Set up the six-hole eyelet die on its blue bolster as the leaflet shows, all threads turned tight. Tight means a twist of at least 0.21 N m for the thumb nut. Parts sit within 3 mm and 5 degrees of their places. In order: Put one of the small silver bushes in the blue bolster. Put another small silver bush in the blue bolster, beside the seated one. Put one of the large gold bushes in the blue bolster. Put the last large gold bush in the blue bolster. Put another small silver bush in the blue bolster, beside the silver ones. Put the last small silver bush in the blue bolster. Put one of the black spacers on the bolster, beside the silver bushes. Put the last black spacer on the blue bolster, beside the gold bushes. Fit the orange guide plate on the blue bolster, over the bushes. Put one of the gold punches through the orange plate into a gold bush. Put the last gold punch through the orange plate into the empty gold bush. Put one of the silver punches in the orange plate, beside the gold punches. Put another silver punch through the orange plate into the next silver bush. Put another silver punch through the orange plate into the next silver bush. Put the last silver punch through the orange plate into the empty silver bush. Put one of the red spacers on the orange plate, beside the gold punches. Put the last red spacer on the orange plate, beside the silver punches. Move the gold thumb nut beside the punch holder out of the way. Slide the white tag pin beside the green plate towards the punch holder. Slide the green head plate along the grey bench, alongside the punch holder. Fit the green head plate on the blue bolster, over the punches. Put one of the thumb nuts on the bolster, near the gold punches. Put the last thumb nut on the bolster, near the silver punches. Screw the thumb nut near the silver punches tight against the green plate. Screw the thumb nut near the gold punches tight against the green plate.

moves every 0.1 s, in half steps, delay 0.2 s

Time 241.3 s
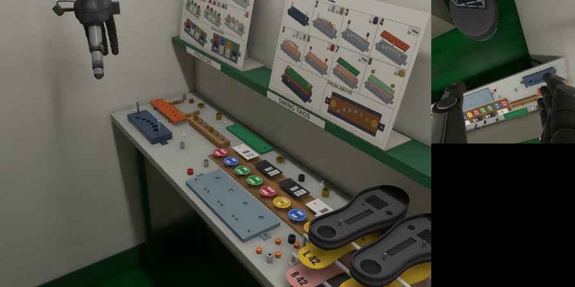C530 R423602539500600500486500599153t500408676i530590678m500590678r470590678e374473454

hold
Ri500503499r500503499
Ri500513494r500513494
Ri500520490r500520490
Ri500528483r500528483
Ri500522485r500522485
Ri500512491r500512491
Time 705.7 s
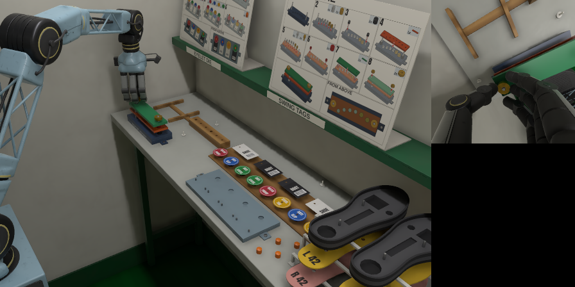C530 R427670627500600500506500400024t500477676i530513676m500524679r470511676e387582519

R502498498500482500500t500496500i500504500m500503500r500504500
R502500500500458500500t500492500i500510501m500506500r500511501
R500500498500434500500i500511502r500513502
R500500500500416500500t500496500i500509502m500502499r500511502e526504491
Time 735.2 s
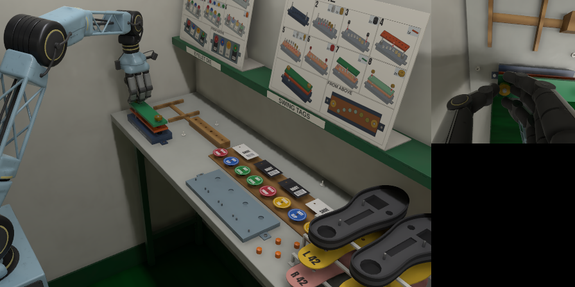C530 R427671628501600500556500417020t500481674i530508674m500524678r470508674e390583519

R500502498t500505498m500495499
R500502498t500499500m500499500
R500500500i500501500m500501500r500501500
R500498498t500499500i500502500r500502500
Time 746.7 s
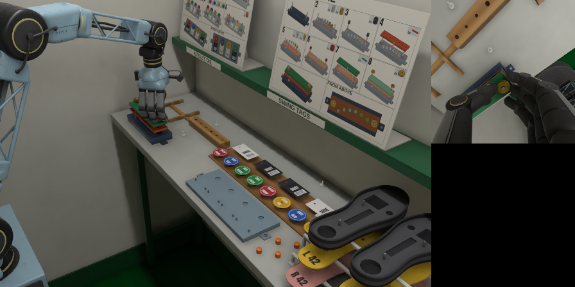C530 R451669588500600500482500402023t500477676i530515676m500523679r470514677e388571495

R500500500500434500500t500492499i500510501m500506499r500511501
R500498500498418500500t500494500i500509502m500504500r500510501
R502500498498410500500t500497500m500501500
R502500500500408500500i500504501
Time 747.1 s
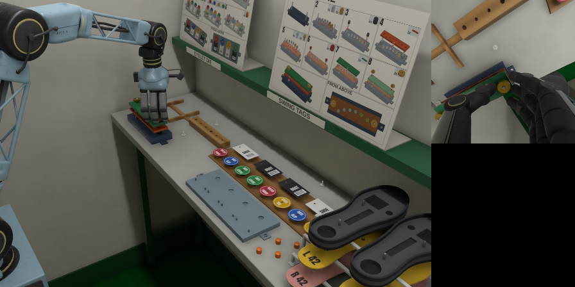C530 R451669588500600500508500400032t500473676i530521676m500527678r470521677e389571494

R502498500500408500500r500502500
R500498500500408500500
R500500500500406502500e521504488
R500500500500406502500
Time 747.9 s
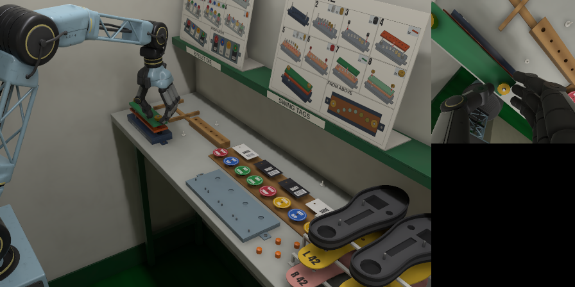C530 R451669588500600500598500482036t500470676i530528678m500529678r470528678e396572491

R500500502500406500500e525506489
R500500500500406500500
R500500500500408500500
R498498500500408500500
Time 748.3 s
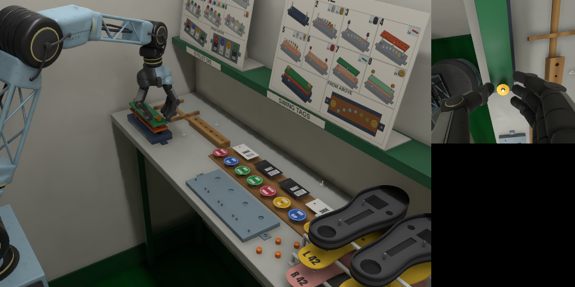C530 R451669589500600500589500546036t500470676i530528678m500529678r470528678e399572489

R498500502498408500500
R500502500498408500500
R498500500500408500500
R498500500500406500500e530508486
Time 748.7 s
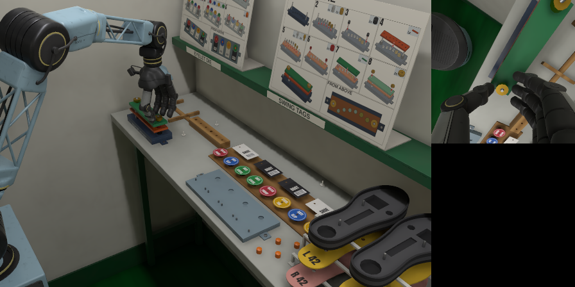C530 R451669589500600500542500591036t500470676i530528678m500529678r470528678e403573487

R498500500500406500500
R500500500498404500500
R500500498498404500500
R500500500500404500500
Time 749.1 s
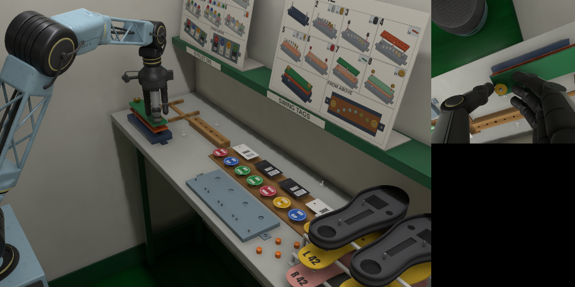C530 R450669589500600500477500597036t500470676i530528678m500529678r470528678e409575484

R498500500500404502500
R498500500500402500500e538518483
R500502500500402500500
R500502498500404500500
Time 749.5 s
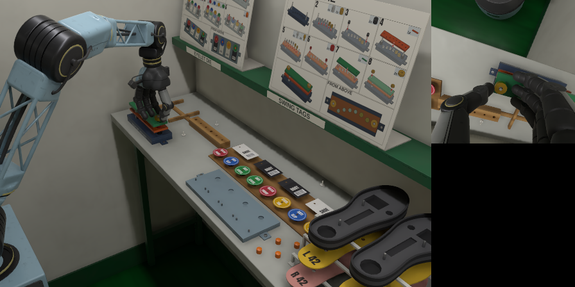C530 R450669589500600500420500561036t500470676i530528678m500529678r470528678e414577481

R498500500498404500500
R500500498498404500500
R500500498500406500500e544528485
R500502500500418500500
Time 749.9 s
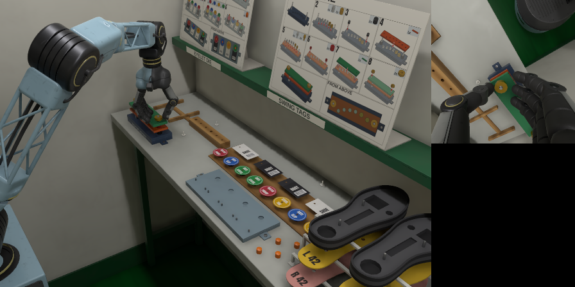C530 R450669588500600500400500496036t500469676i530528678m500529678r470528678e422581478

R500500500500438500500
R500500502500462500500
hold
hold
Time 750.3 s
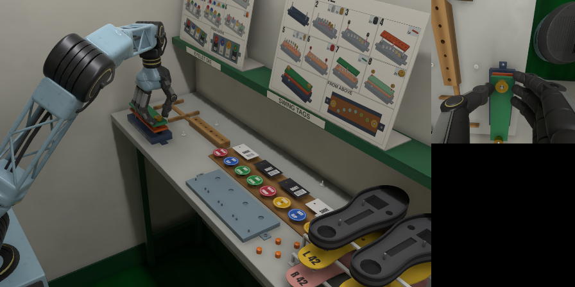C530 R450669588500600500419500442036t500469676i530528678m500529678r470528678e429586475

hold
Rm500499500
Rt500504500i500497500m500495500r500497500
R500500500500504500500t500508500i500493500m500492500r500493500
Rt500511500i500490500m500490500r500490500
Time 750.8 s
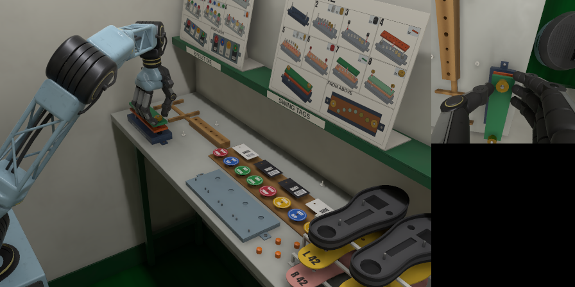C530 R450669588500600500423501436036t500469676i530528678m500528678r470528678e430586475

R500500500500504500500t500507500i500490500m500494500r500490500
R498500498500504500500t500499499i500495500m500494499r500496500
R498500498500508502500t500503499i500501500m500497499r500501500
R498500498500524502500t500508497i500500499m500496498r500500499
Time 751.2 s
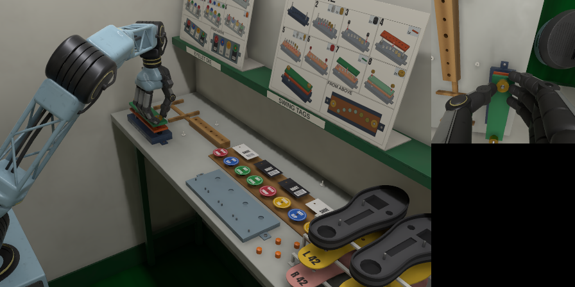C530 R450669588500600500421501438023t500475677i530518678m500521679r470518678e430586475

R500500500500546500500t500514496i500497499m500495498r500497499
R500500500500570500500t500516495i500495498m500493498r500495498
R498500500500588500500t500515495r500496499
R496500499500598500500
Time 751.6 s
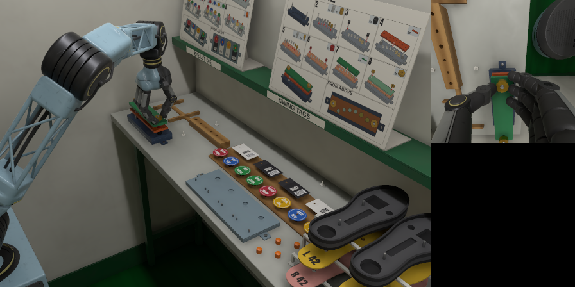C530 R450669589500600500409500458021t500476676i530517677m500520678r470517677e428585476

R494500499500600500500
R495500497500598500500e465480513
R494500499500598500500
R492500498500598502500m500492497
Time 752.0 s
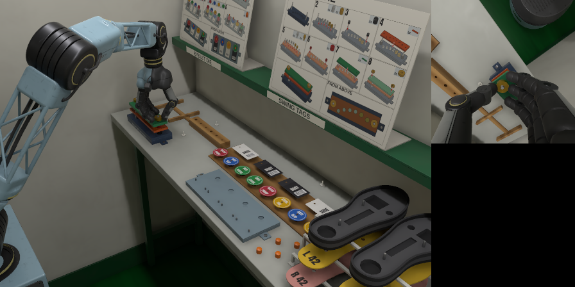C530 R451670589500600500403500524021t500476676i530514676m500520679r470514676e419580479

R492498500500598502500
R492498500500596500500
R491500502500594500500
R491500502502594500500
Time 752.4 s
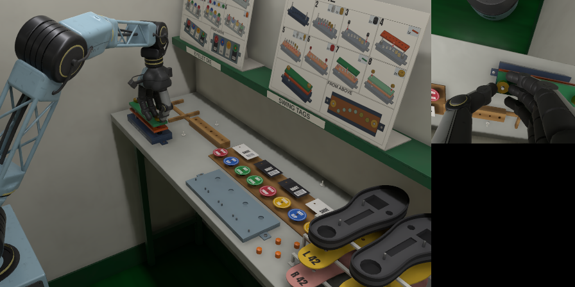C530 R452669588500600500440500580021t500477676i530514676m500520679r470514676e413577482

R493500503502594500500
R493500505500594500500
R493500505500596500500t500512496e481494512
R493500505502596500500
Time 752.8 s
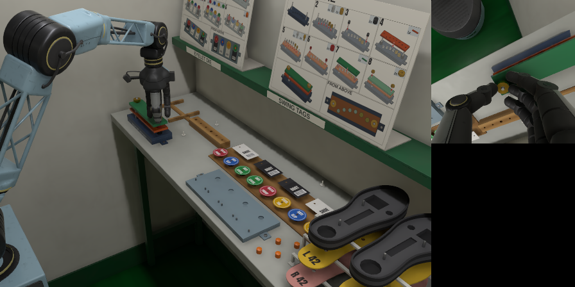C530 R452670588500600500502500600021t500477676i530514676m500521679r470514676e407574485

R495500505502594500500
R495500505502594500500m500491497
R497500505502594500500
R497500504502594500500
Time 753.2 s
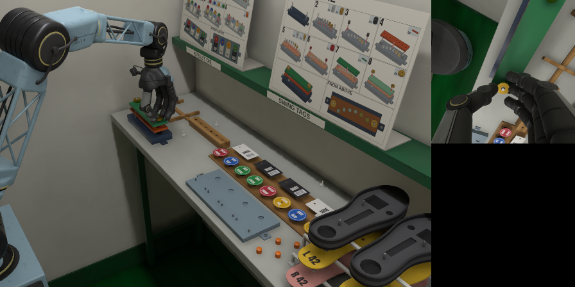C530 R451670588500600499563501577021t500478676i530514676m500521679r470514676e403573487

R499500506500594500500
R497500504500596498500
R499500504500596498500m500489497
R500498502502594498500
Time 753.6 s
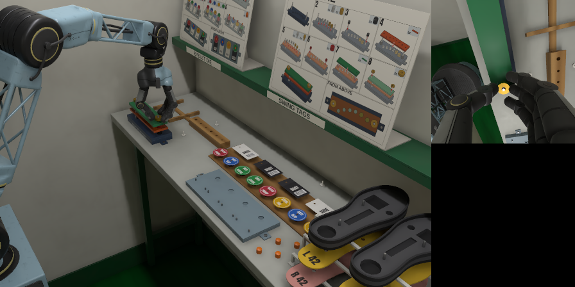C530 R451670588499600499598501522020t500479676i530514676m500522679r470514676e398572490

R500500502502594500500
R500500502502592500500m500487496e489498506
R500500502500592500500
R500500500500590500500
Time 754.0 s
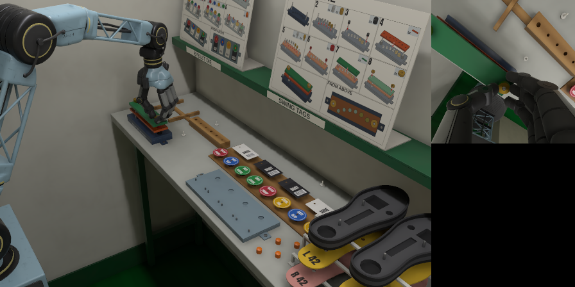C530 R451670588500600500590500457020t500480675i530514676m500523679r470514676e394571492

R500500500500590498500
R498500498500590500500
R498500498500592500500
R498500498500588500500
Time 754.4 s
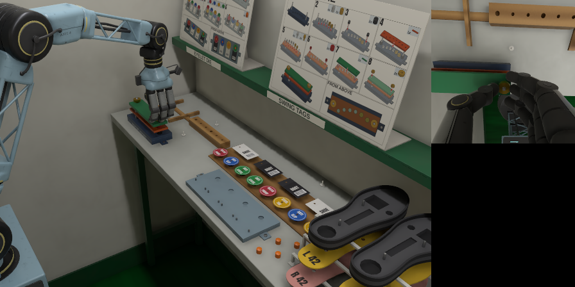C530 R451670588500600500546500411020t500480675i530514676m500523679r470514676e392571493

R496500497500572500500
R498500498500550500500
R496500499500524500500
hold
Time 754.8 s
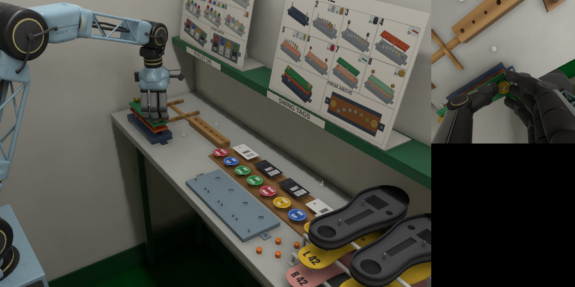C530 R451670588500600500492500400020t500479675i530514676m500522679r470514676e389571495

hold
R498500500500500500500t500508497m500488496
R498500500500502500500t500504499m500495499
R498500500500504500500t500499500m500500501
Ri500501500m500501500r500501500
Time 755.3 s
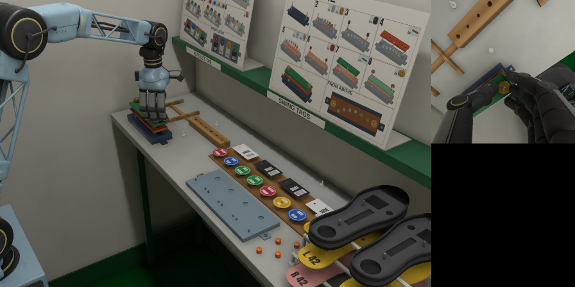C530 R451670588500600501484501401020t500479675i530514676m500522679r470514676e388571496

R498500500500502502500
R500500500500500502500t500499500i500502500m500501499r500502500
R500500500498482500500t500498499i500503500m500502499r500503500
R500500500498458500500t500494500i500508501m500505500r500508501
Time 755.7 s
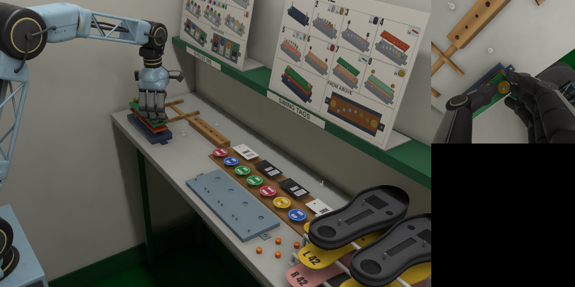C530 R451669588500600501482501402024t500477676i530514676m500524680r470515676e388571496

R500500500500434500500t500491500i500510501m500505499r500510501e517502489
R502500498500418500500t500494500i500510501m500503499r500509501
R502498498500410500500t500497500i500506501r500506501
R500498500500408500500i500504501
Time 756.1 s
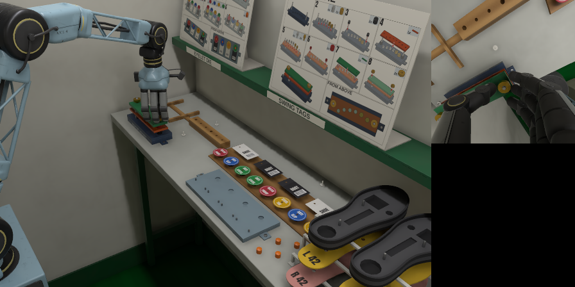C530 R451670588500600500508500400032t500473676i530521677m500528679r470521677e389571495

R500500500500408500500r500502501
R500500500500408500500m500499500
R500500502500406500500r500501500
R502498500500406500500
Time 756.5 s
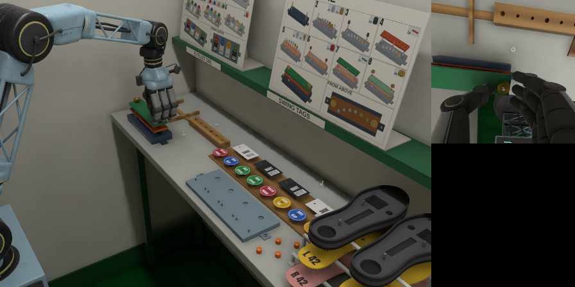C530 R451669588500600500566500425036t500470676i530527678m500529678r470527678e392571493

R500498500500408500500
R500500500500408502500
R500500500498408500500e525504489
R500500500500406500500
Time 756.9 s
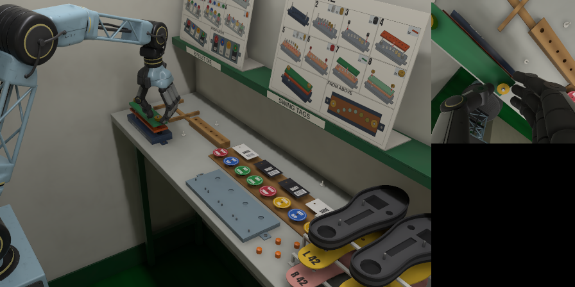C530 R451669588500600500598500482035t500470676i530528678m500528678r470528678e395572491

R498500502500406500500
R500500502500408502500
R500500502500408500500
R500500500500408500500
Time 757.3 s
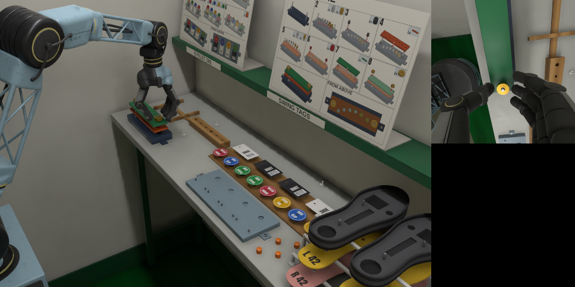C530 R451669588500600500589500546035t500470676i530528678m500528678r470528678e400572489

R496500499500408500500
R498500500498408500500
R500500500498406500500
R500500500500406500500e530510486
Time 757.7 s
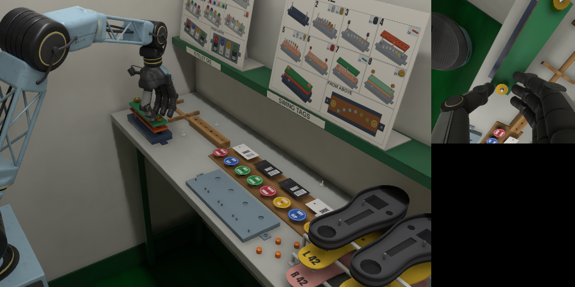C530 R451669589500600500542500591035t500470676i530528678m500528678r470528678e403573487

R500500500500406500500
R498500498500406500500
R498500500500404500500
R498502500498404500500
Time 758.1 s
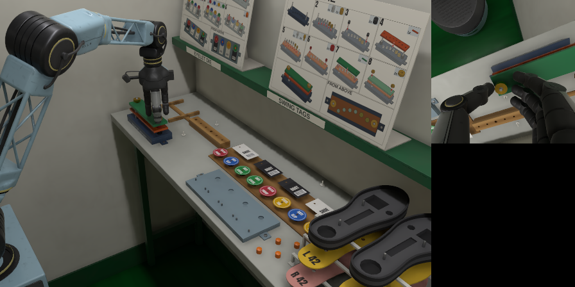C530 R451669589500600500485500599035t500470676i530528678m500528678r470528678e408575484

R500500498498404500500
R498500500500402500500e538518483
R500500498500402502500
R500502498500404500500
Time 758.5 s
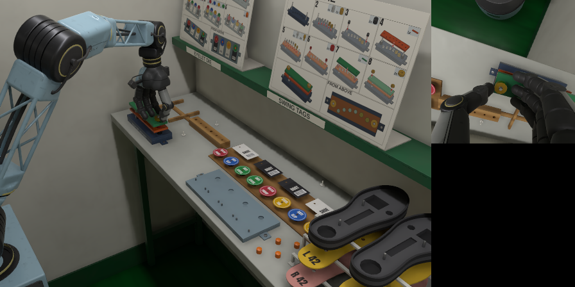C530 R450669589501600500420501561035t500470676i530528678m500528678r470528678e414577481

R498502502500404500500
R498500500500404500500
R500500500498404500500
R500502498500418500500e541526488
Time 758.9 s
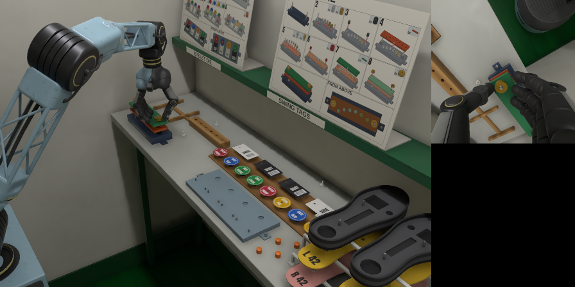C530 R450669588500600500400500496035t500470676i530528678m500528678r470528678e421581478

R500500498500438500500
R502502498500464500500
hold
R500500500500498500500
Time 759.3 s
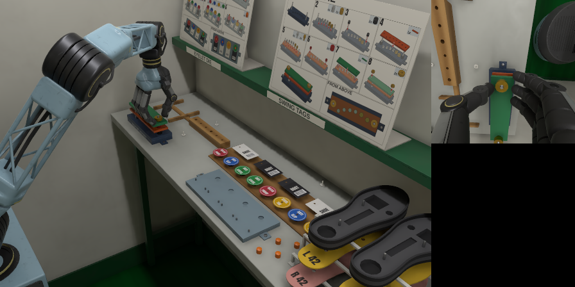C530 R450669588500600500416500445035t500470676i530528678m500528678r470528678e429585475

hold
hold
Rt500504500i500497500m500497500r500496500
R500500500500502500500t500507500i500493500m500493500r500493500
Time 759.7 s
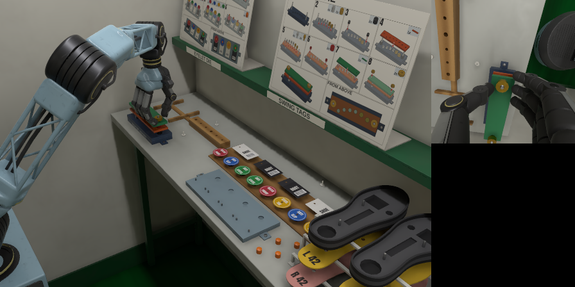C530 R450669588500600500423500436035t500470676i530528678m500528678r470528678e430586475

R500500500500504500500t500510500i500490500m500490500r500490500
R500500500500504500500t500501500i500500501m500499500r500499500
R498500500500504500500t500502499i500501500m500501500r500500499
R498500500500504500500t500506497i500500499m500500499r500500499
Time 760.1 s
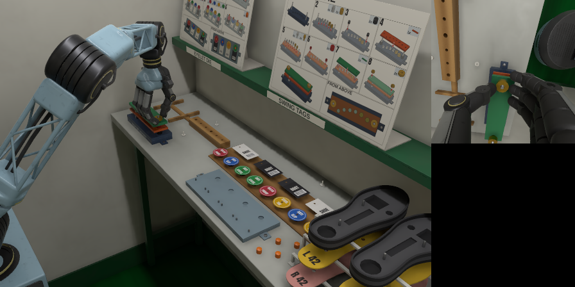C530 R450669588500600500422500438023t500475676i530521678m500521678r470521678e429586475

R500500500500518500500t500511496i500496498m500496498r500497498
R500500500500536500500r500497499
R498498500500560500500t500510497i500496499m500496499r500496499
R496498497500582500500m500495499
